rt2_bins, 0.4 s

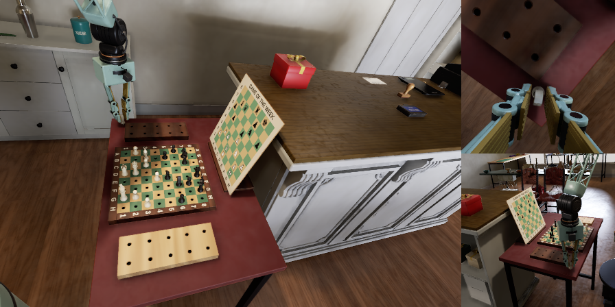R 760 -284 52, 0 0 -100, -51 86 0, 22. Base. Camera -160 -396 662, 69 -33 -65, -27 -94 19

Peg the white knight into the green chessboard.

0 128 128 128 128 128 128 242 128 128 128
